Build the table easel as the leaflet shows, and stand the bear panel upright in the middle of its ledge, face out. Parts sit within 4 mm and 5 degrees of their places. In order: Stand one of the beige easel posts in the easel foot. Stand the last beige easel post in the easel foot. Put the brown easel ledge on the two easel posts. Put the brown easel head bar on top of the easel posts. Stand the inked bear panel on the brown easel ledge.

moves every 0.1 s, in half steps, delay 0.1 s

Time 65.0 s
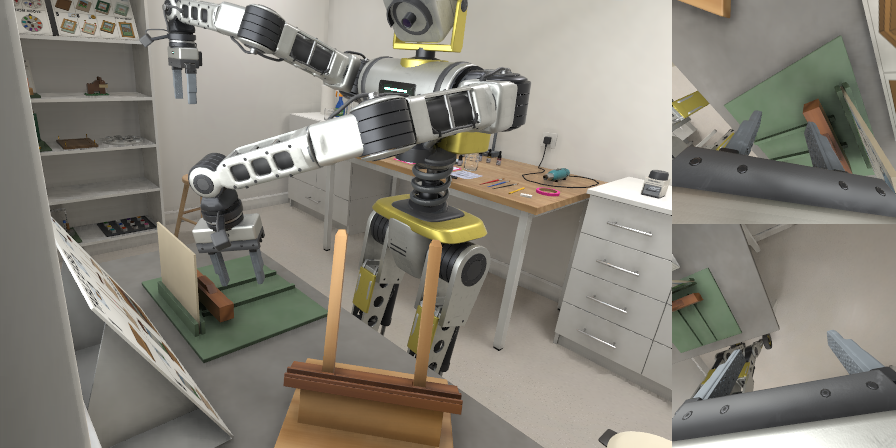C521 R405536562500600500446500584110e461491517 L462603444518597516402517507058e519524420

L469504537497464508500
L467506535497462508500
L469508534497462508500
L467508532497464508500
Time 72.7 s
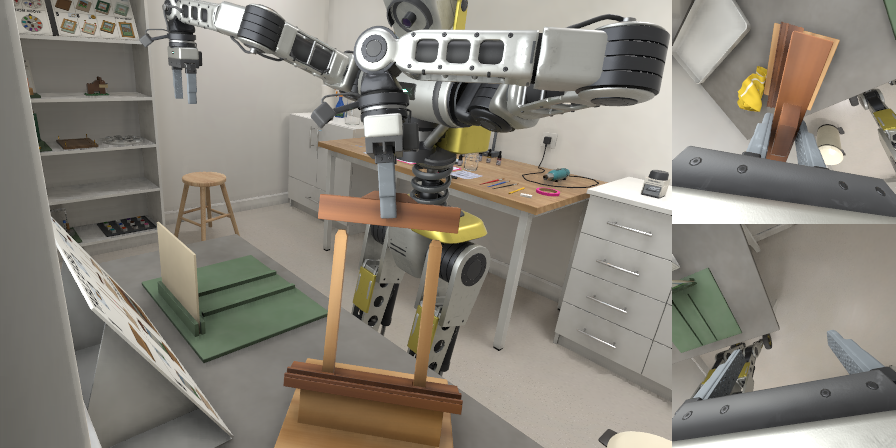C521 R405536562500600500446500584110e461490518 L523551399511595471517527595029e584498393

hold
hold
L500510497
L500520494
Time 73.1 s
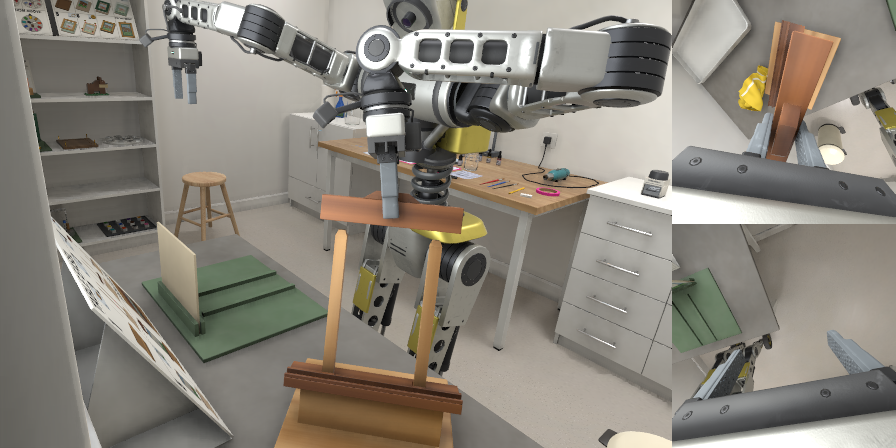C521 R405536562500600500446500584110e461490518 L523551399511595471517527595029e585499393

L500522494
L500520494
L499520493
L497520494
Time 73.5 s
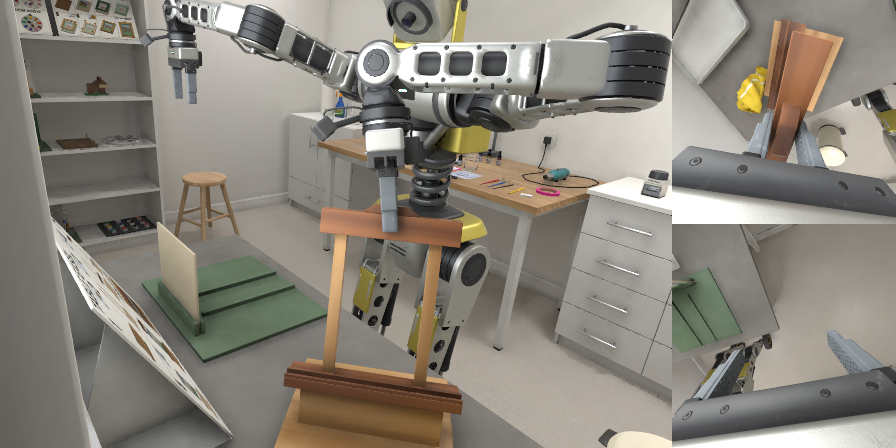C521 R405536562500600500446500584110e461490517 L523556398511595471517527595029e586500393

L499520496
L499516496
L500508497
hold
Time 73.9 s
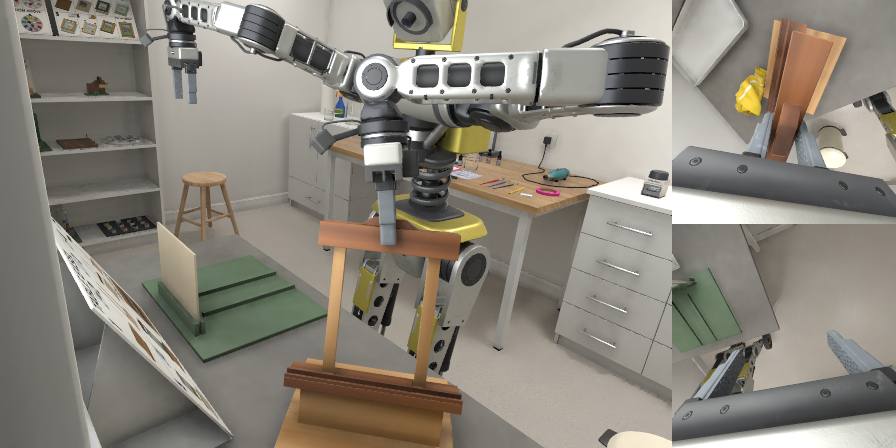C521 R405535562500600500446500584110e461490517 L523560397511595471517527595029e585502393

hold
L500502500500500500534
hold
hold
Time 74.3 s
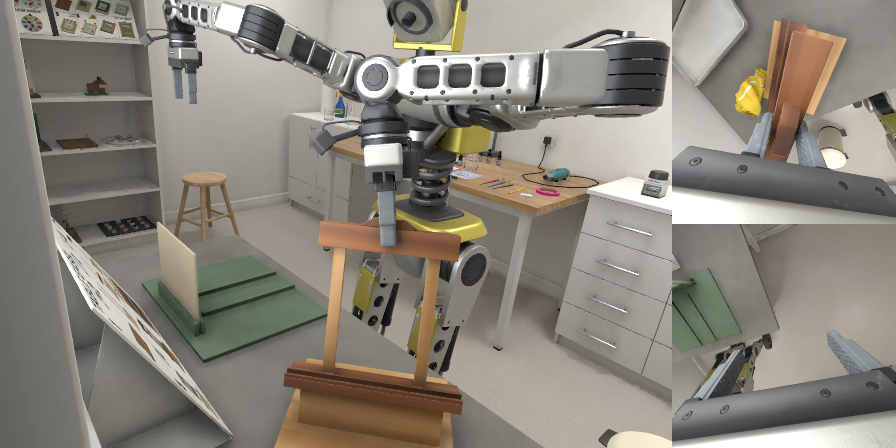C521 R405536562500600500446500584110e461490517 L523560397511595471517527595047e586502393

hold
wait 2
L498476507
L497450514
L495432521e490470507
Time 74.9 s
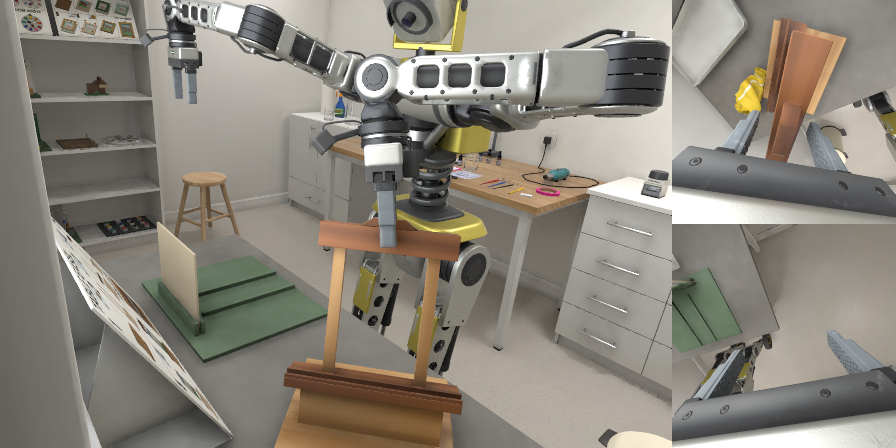C521 R405535562500600500446500584110e461490517 L522559397511595471517527595063e585501393

L492430527501496499500e483462508
L479448530504484499500
L467470535507474499500
L463486534510468499500
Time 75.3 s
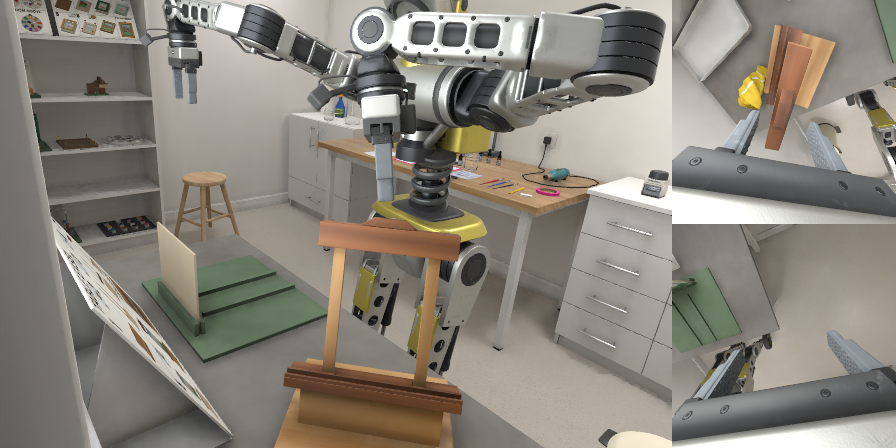C521 R405535562500600500446500584110e461490517 L520545403513595473512526596063e581495394

L460494531510464499500
L460500528511462501500
L460502528510464502500
L459504526510464502500
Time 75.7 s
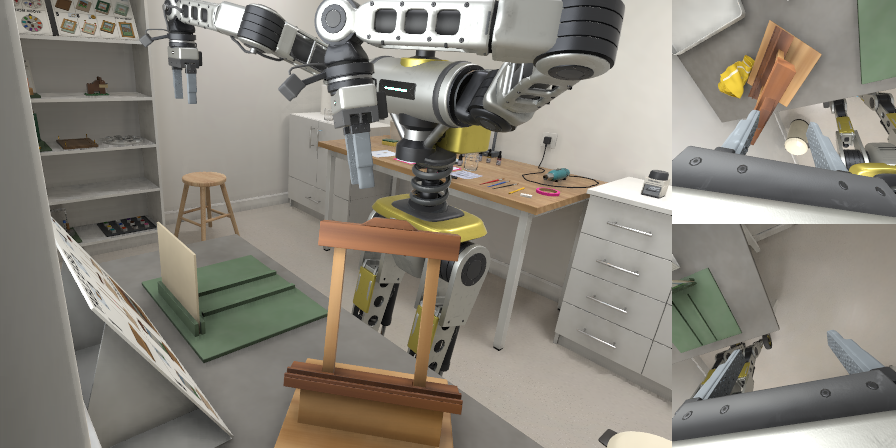C521 R405536562500600500446500584110e461490517 L512543410519597484487519597063e570491396

L458508525510464499500
L457510521511464501500
L457512521511462501500e464496511
L458512519511462501500e464498511
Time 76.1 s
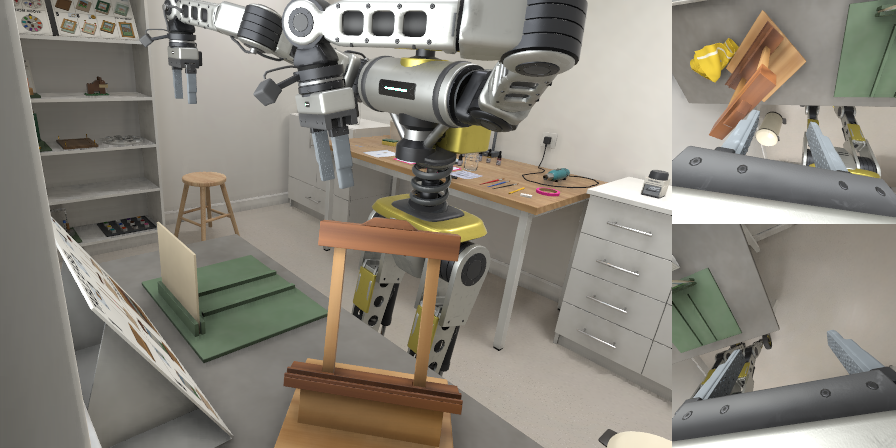C521 R405536562500600500446500584110e461490517 L502545415521598497461511591063e560491397

L455514519508464500500
L455518516508464500500
L457518515511464501500
L457520515511464501500
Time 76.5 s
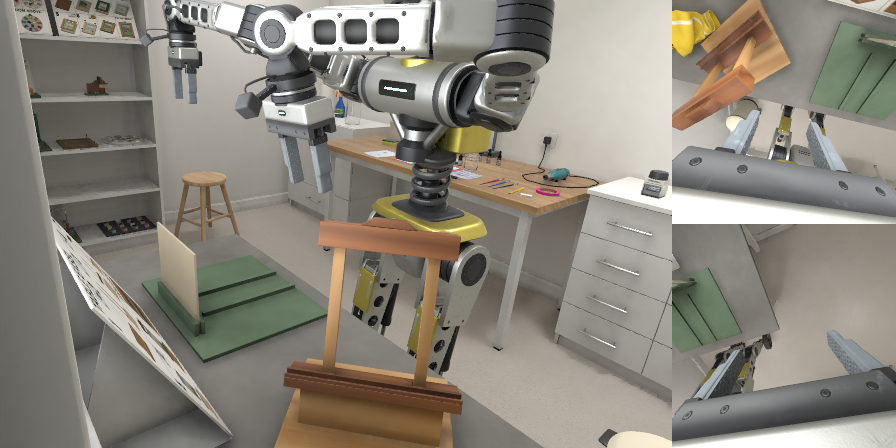C521 R405535562500600500446500584110e461490517 L493548419521597510437505577063e552492399

L458522514510464502462
L457522512510462502500
L457522509510462502500
L458524511511464501500
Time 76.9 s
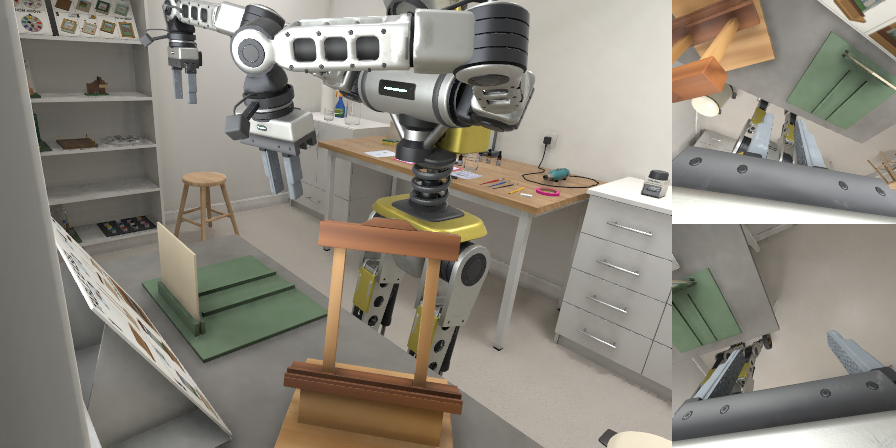C521 R405536562500600500446500584110e461490517 L484552422515596523418499557025e547495401

L458526511511464501500
L457528509508464500500
L459528508508464500500
L460530507511462501500
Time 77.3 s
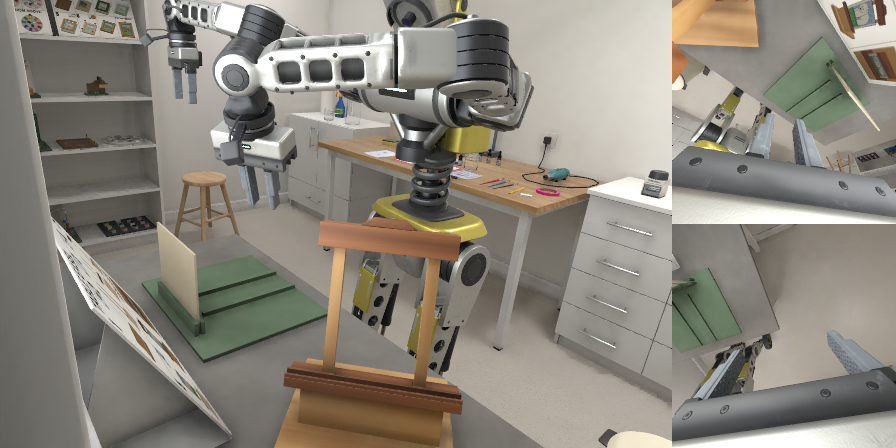C521 R405535562500600500446500584110e461490517 L474558424507594534405496532025e542500402

L460530507511462501500
L460530507510464502500
L463530507510464502500
L463532507511464501500
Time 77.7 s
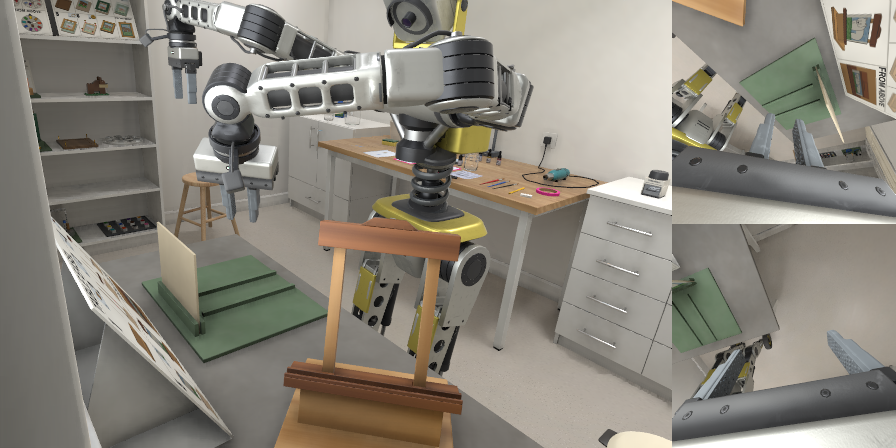C521 R405535562500600500446500584110e461490517 L466564426497591542400494504025e539505402

L463534507511464501500
L463534507508462500500
L466534507508462500500
L469536507511464501500
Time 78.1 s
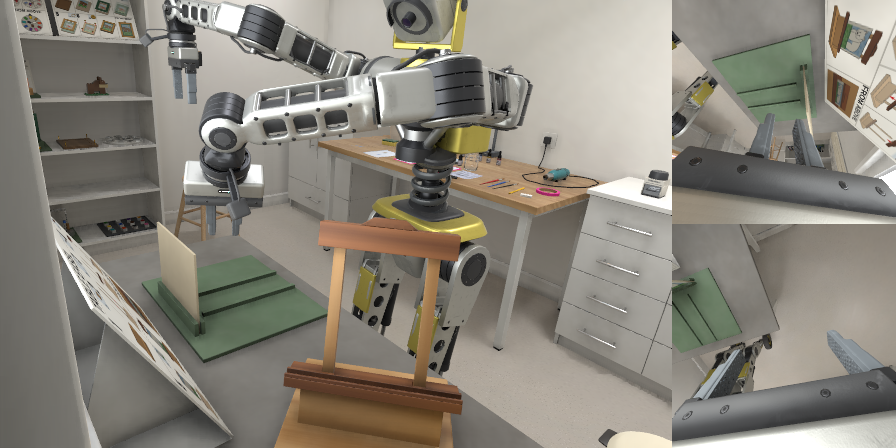C521 R405536562500600500446500584110e461490517 L458572427484587546403495476025e537510403

L469536507511464501500
L468536510508462500500
L470538511508464500500
L475538514507474502500
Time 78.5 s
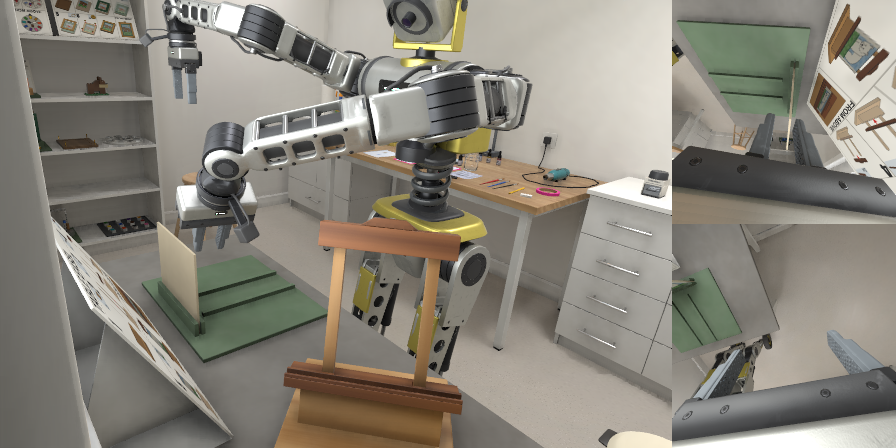C521 R405535562500600500446500584110e461490517 L451579429471584546413498450025e536514403

L479536516506484500500
L488522511503492500500
hold
hold
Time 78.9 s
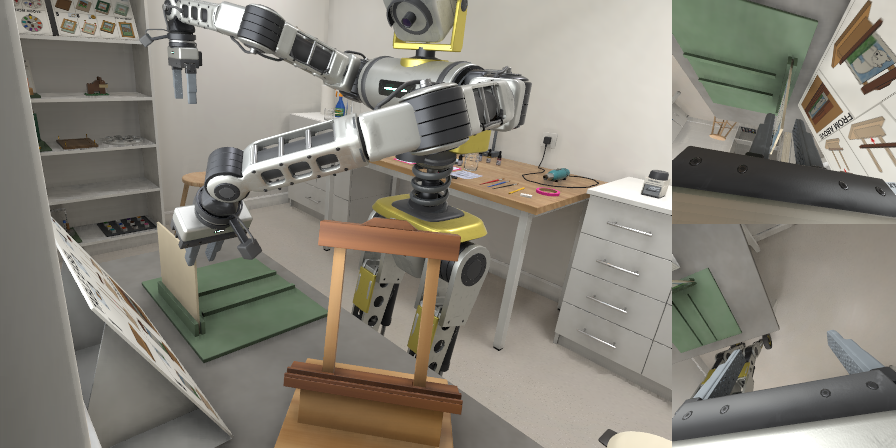C521 R405536562500600500446500584110e461490517 L446587432465582545421501438025e534518405

hold
hold
hold
L494512505
L490524509
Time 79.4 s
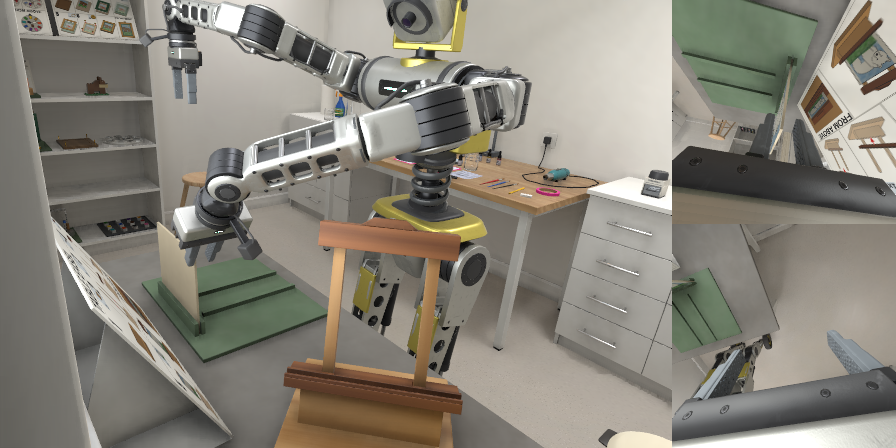C521 R405536562500600500446500584110e461490517 L446587432465582545421500438025e534518404

L488530516
L489528515
L489524515
L491520511
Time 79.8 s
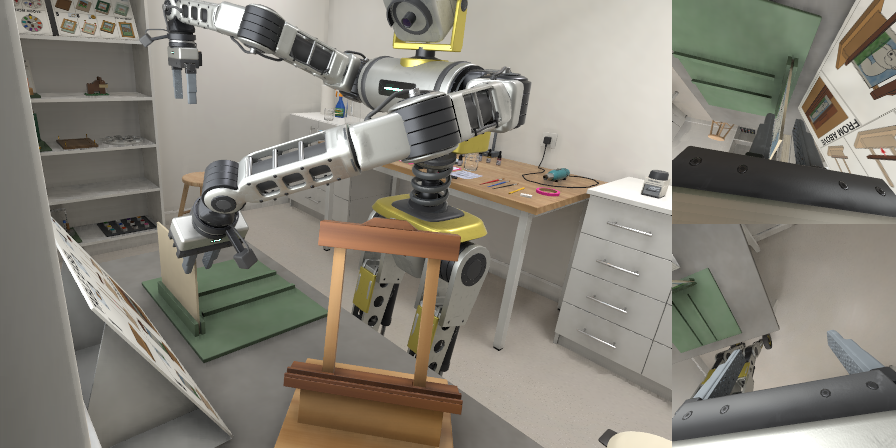C521 R405536562500600500446500584110e461490517 L444592435465582545421500438025e531522407

L494512508
L499504501
hold
L501500499500500500474
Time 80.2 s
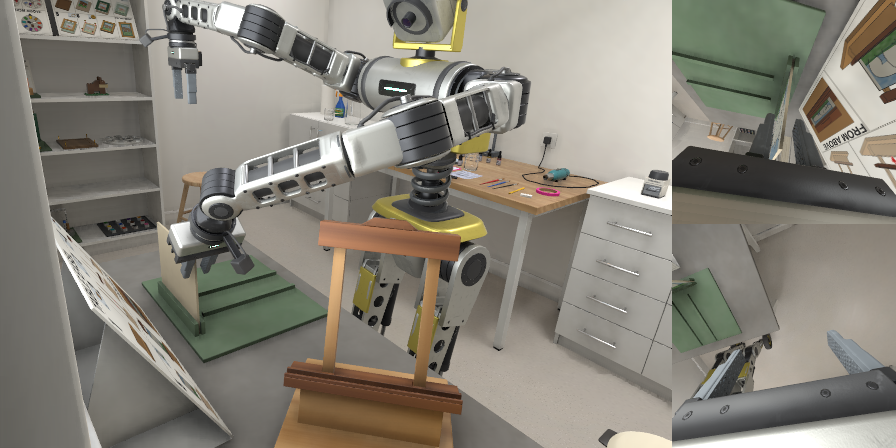C521 R405536562500600500446500584110e461490517 L443595437465582545421500438025e529524409

L500500500
hold
hold
hold
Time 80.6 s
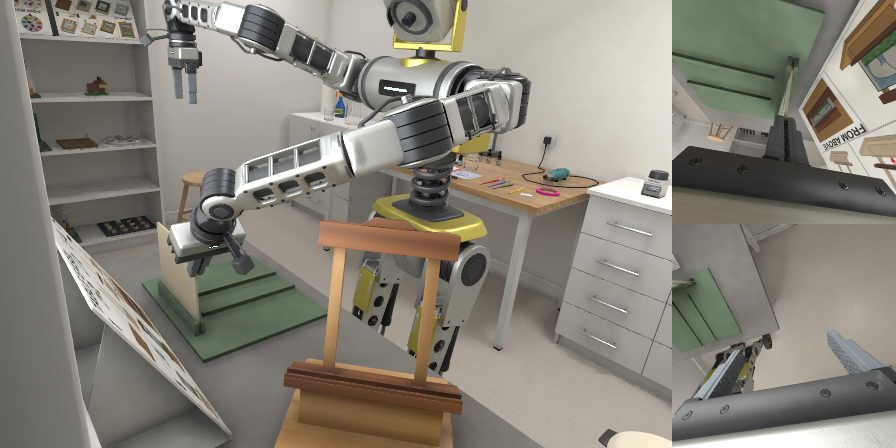C521 R405535562500600500446500584110e461490517 L443595436465582545421500438003e529524409

hold
L500484500
L500468500e502472496
L500448500
L500438500
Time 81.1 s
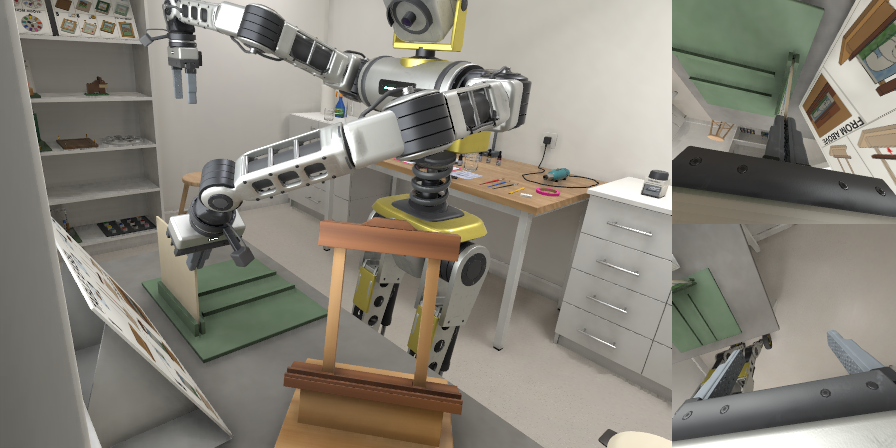C521 R405535562500600500446500584110e461490517 L443590436465582545421500438003e530521408

L500446500
L499462501
L499480501
hold
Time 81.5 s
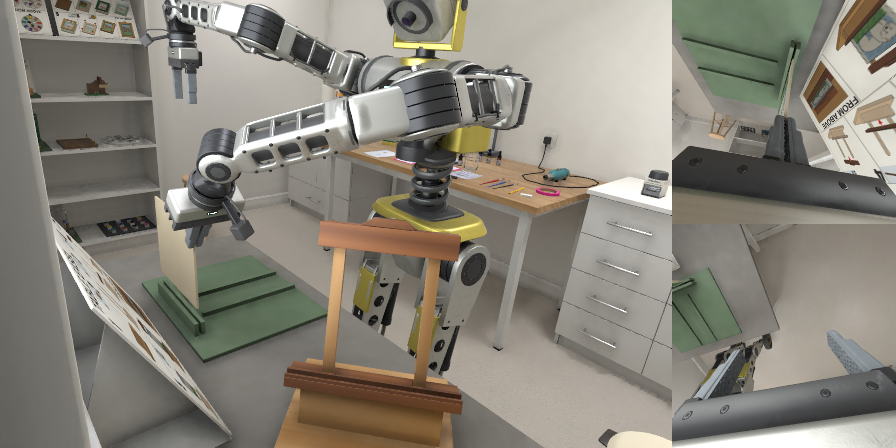C521 R405536562500600500446500584110e461490517 L443580436465582545421500438003e531514407

hold
hold
L501494499499508501500
L503490497497518503500
L502482493493526504500
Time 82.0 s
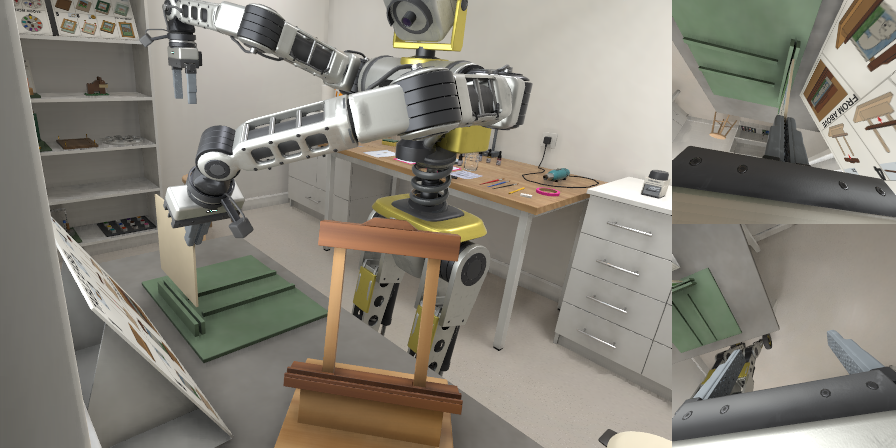C521 R405536562500600500446500584110e461490517 L443580436466582545420500440003e531514407

L501478489490532504500
L499470487487536506500
L502470485487534506500
L502470482485534508500
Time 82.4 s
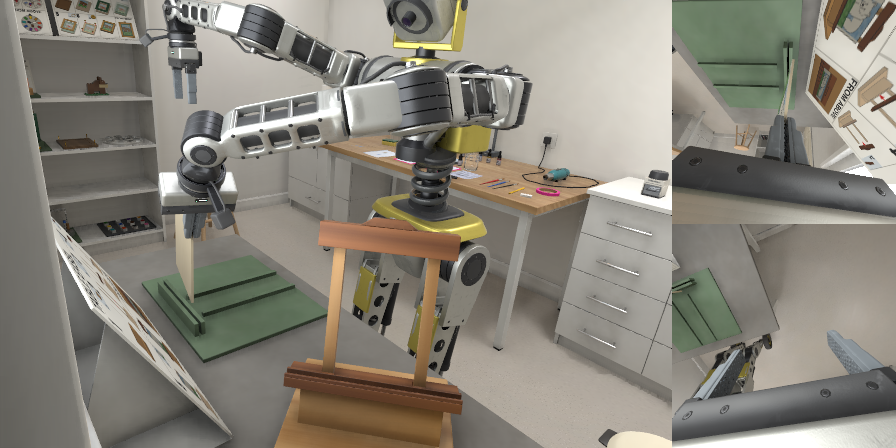C521 R405536562500600500446500584110e461490517 L443575434474585546408493460003e528513409

L501470480485534508500
L501470480484534506500
L502468479483534505500
L502468479483532505500
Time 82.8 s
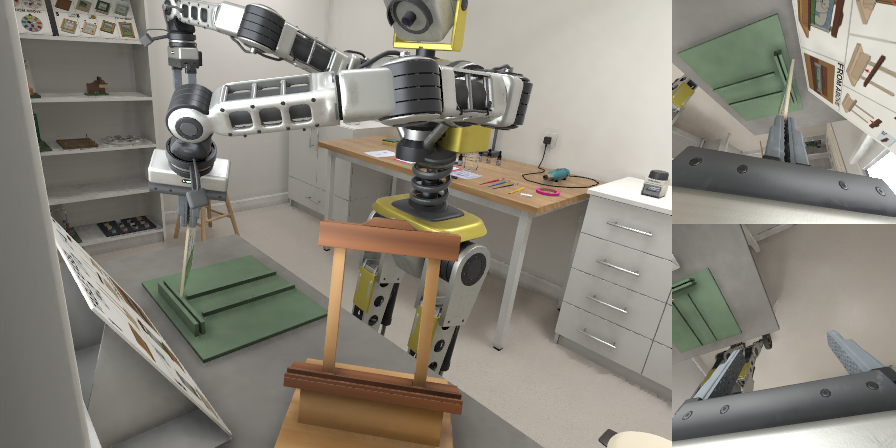C521 R405536562500600500446500584110e461490517 L443568430481589542402486486003e525510412

L503470476483532505500
L503470476483532505500
L503470476481534503500
L504468475481532503500
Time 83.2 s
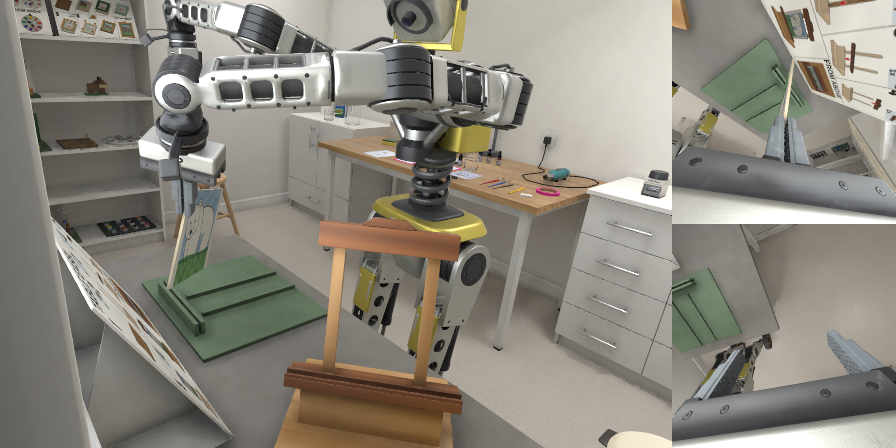C521 R405536562500600500446500584110e461490517 L444562425488593534402482513003e522506416

L504470475480532502500
L504470472480532502500
L504470472480532502500
L506472471480532499500
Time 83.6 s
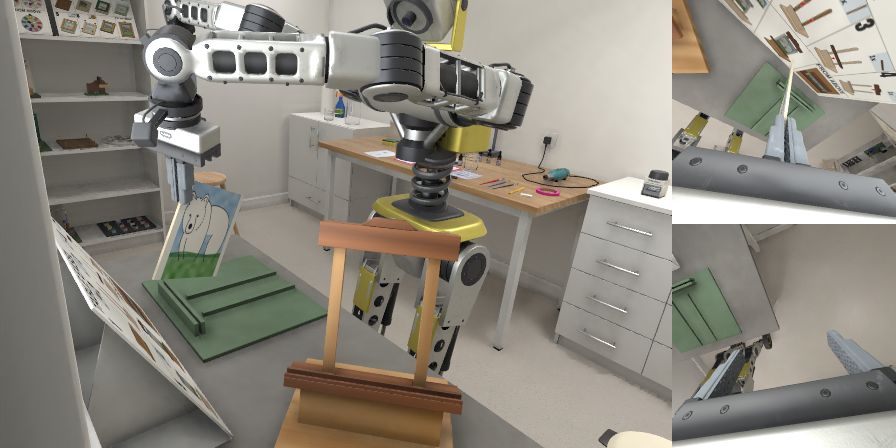C521 R405535562500600500446500584110e461490517 L445555419493597522409484539003e520503420

L504470472480532499500
L503470470479530500500
L506470468479530500500
L506472468479532498500
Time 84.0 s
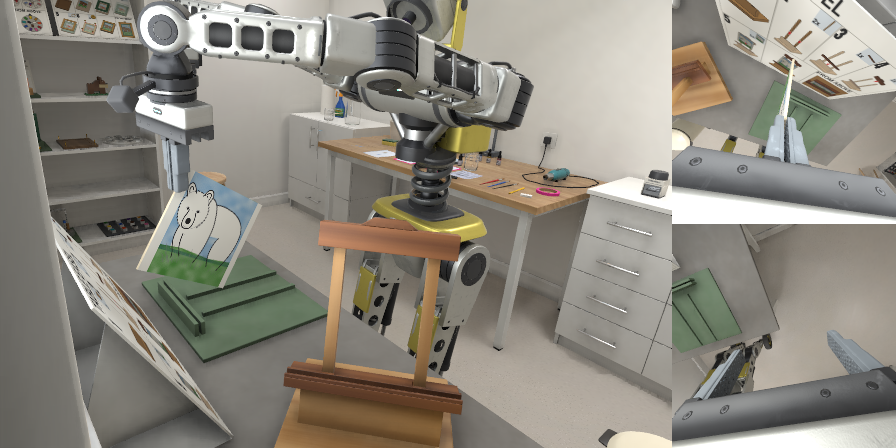C521 R405536562500600500446500584110e461490517 L446549413497600508422492562003e518499423

L506472468480532496500
L504472466479532498500
L506474462479532498500
L506474459482532498500
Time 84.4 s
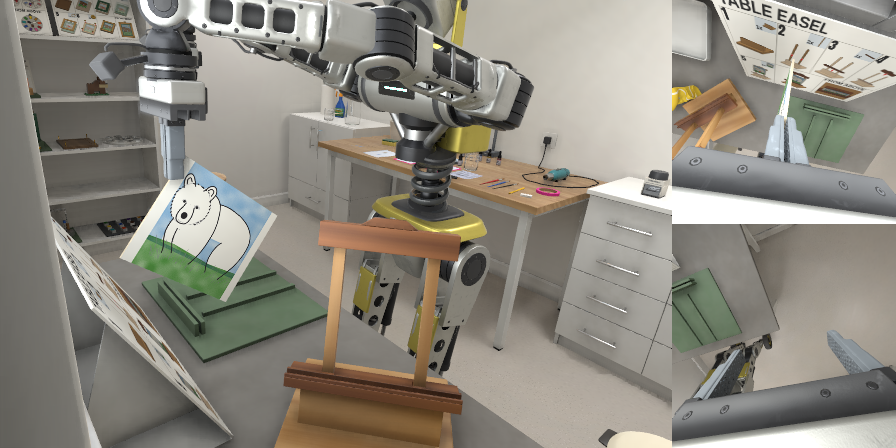C521 R405536562500600500446500584110e461490517 L447543406499600493439505579003e518496425

L506474459483532496500
L509476454482532495500
L515480448483534494500
L535492441491532487500
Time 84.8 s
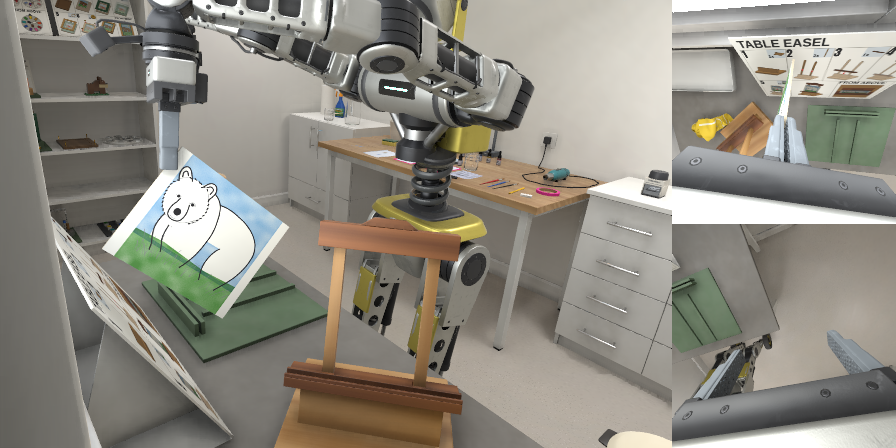C521 R405536562500600500446500584110e461490517 L448537396498598479460518590003e519493425

L558508436494526478500
L579532453496518471500
L592548476497512464500
L594556493499510463500e540498464
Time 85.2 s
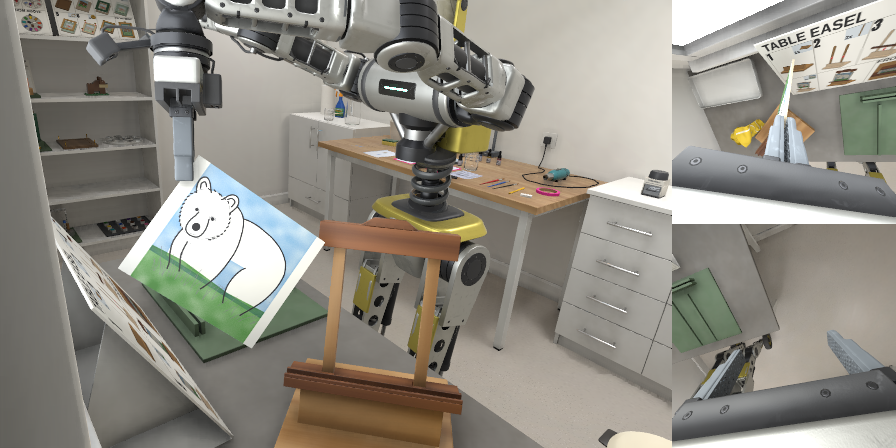C521 R405536562500600500446500584110e461490517 L460539384507596473482528594003e525492417

L589560503500510465500e533500470
L582560509502508466500
L573558512500508467500
L563556513500508470500
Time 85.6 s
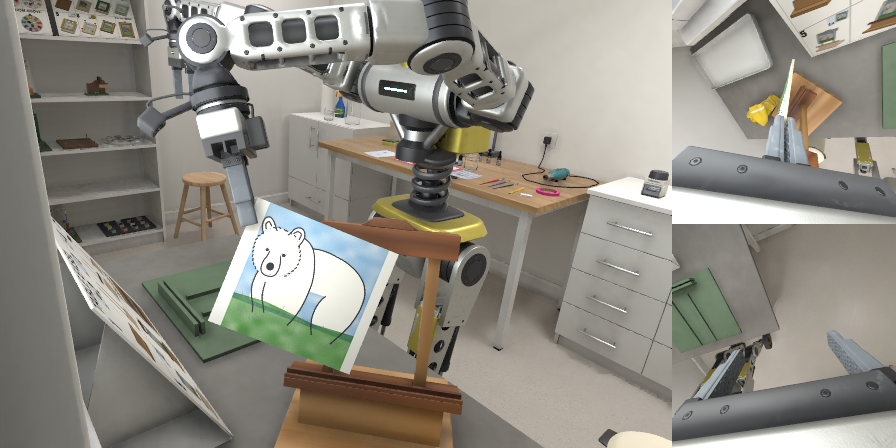C521 R405535562500600500446500584110e461490518 L479552384530591471497531595003e533492410

L557552515503508473500
L550548516503508476500
L545544516502508479500
L536538516502506482500
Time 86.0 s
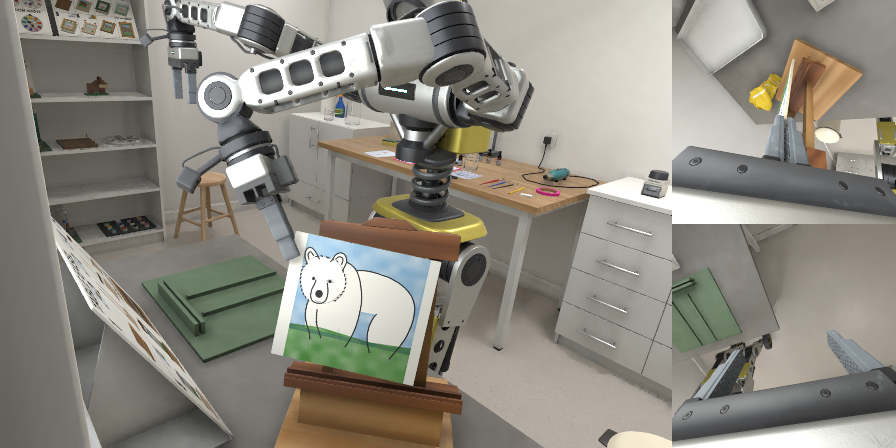C521 R405535562500600500446500584110e461490518 L492563387546584470510529595003e535496407

L526530514502504487500
L515518508500504492500
L506506503
hold
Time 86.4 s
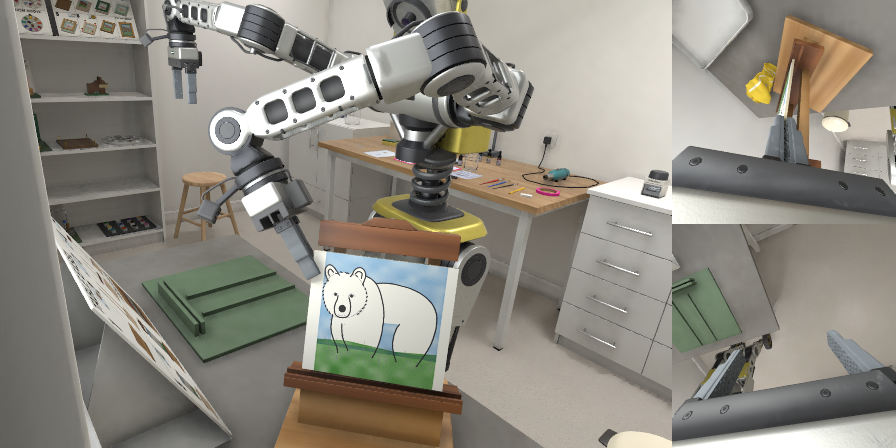C521 R405536562500600500446500584110e461490518 L498570390553579468516527595003e535499406

hold
L502502511
L503506521499498499500
L502510523
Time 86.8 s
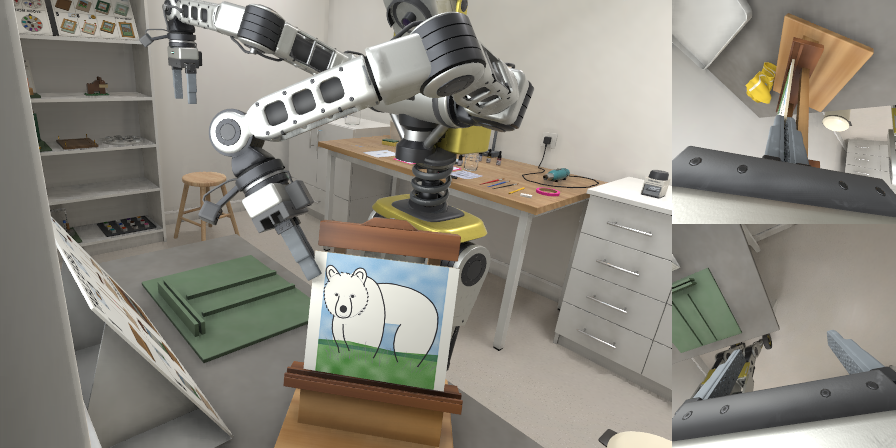C521 R405536562500600500446500584110e461490517 L498571391553579468517527595003e535499406

L501514518
L500516508
L501516501
L501510499
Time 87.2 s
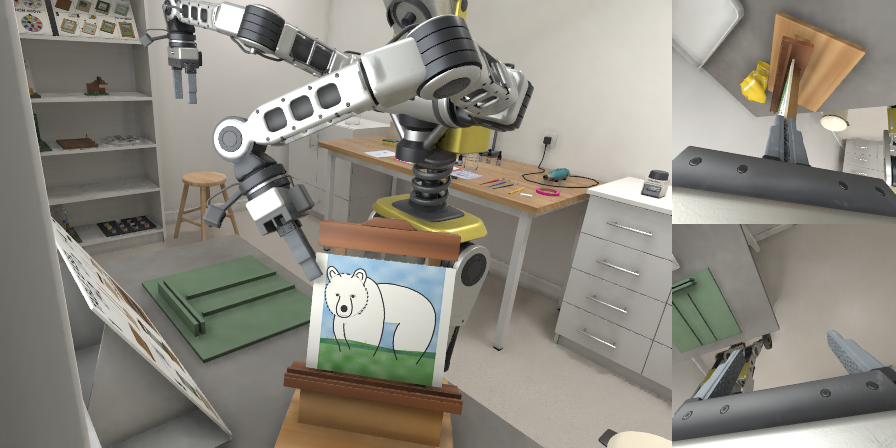C521 R405536562500600500446500584110e461490517 L498573394553578468516527595003e534500407

hold
hold
L500500500500500500529
hold
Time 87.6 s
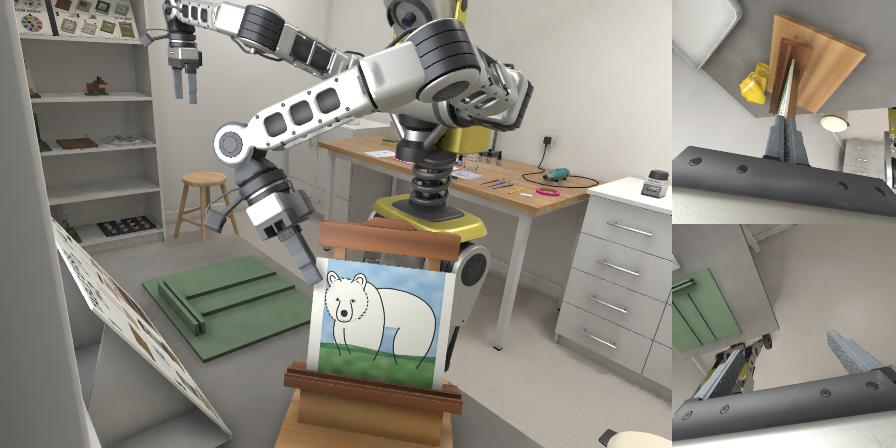C521 R405535562500600500446500584110e461490517 L498575394553578468516527595003e534500407

hold
hold
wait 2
L486490505
L470482511
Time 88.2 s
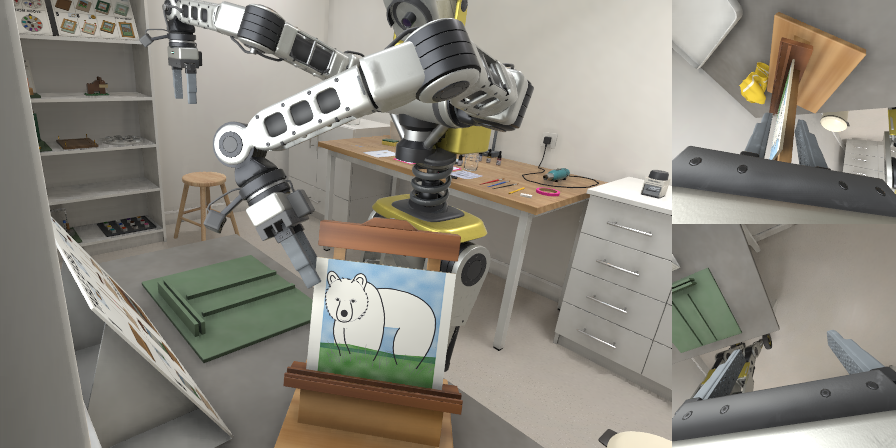C521 R405536562500600500446500584110e461490517 L498575394553578468516527595032e534500407

L454478518
L442482523500500500540
L437496525500500500540
L437512525500500500540
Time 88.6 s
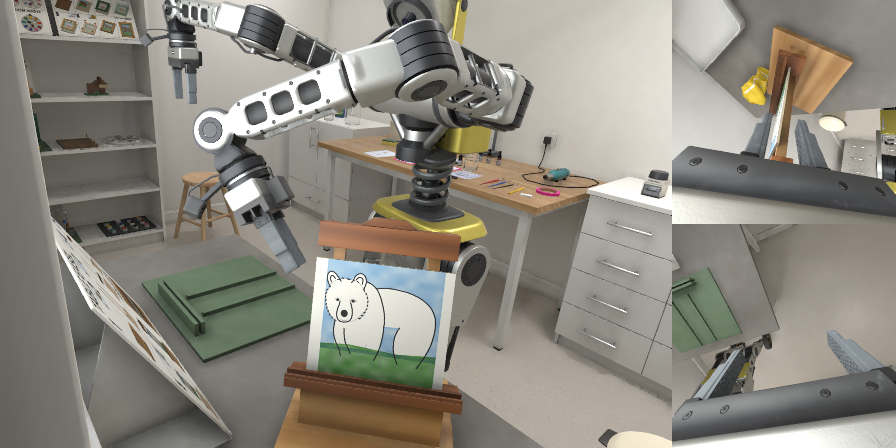C521 R405535562500600500446500584110e461490517 L489570398553578468516527595033e527501412

L448514520500502500540
L461510514500502500536
L480506508
hold
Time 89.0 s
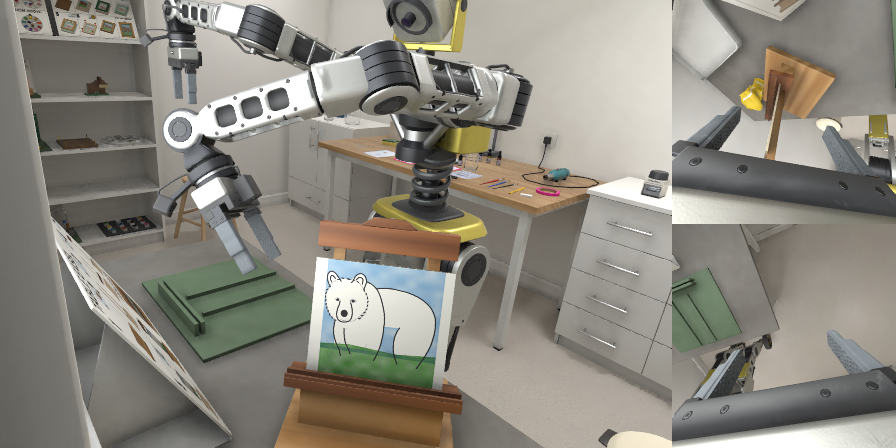C521 R405536562500600500446500584110e461490517 L478573402554578468517527595109e517508422

hold
hold
hold
hold
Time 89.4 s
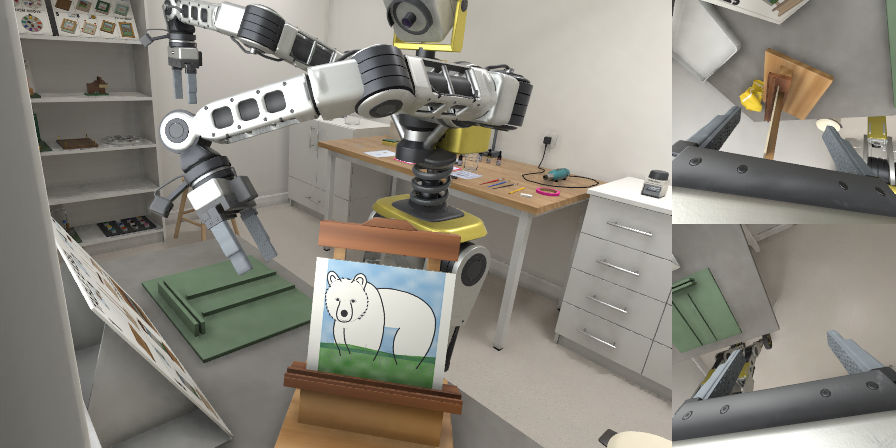C521 R405535562500600500446500584110e461490517 L477573402554578468517527595109e517509422

hold
hold
hold
hold
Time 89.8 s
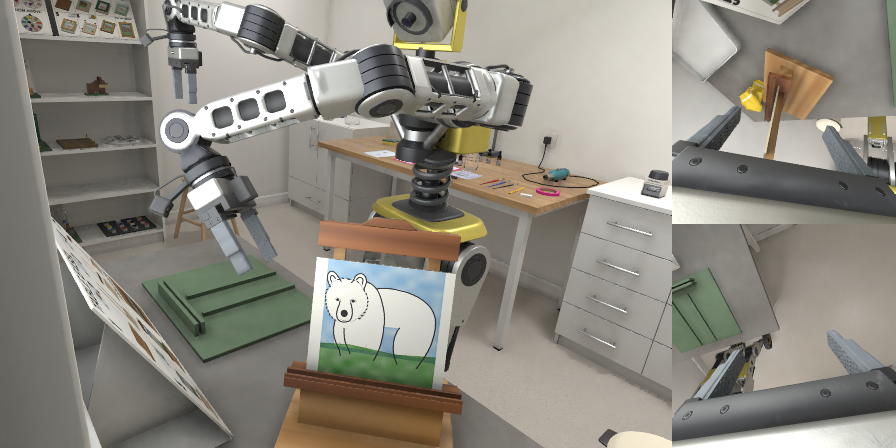C521 R405535562500600500446500584110e461490517 L477573402553578468517527595109e517508422

hold
hold
hold
hold
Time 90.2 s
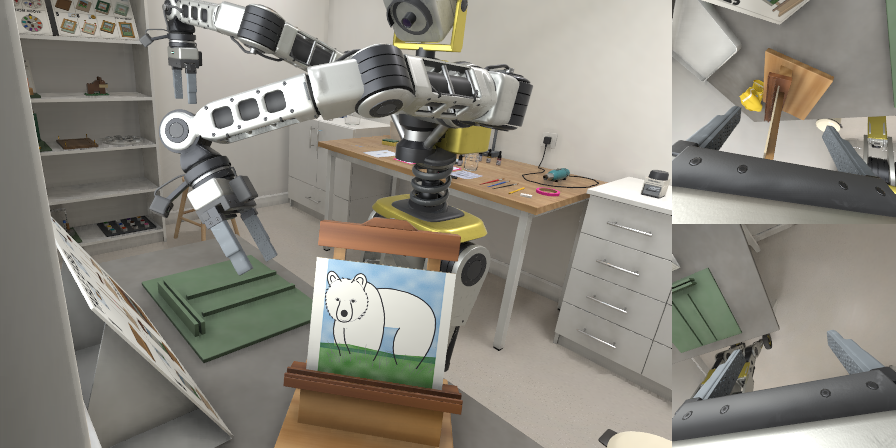C521 R405536562500600500446500584110e461490518 L477573402553578468517527595109e517508422

done
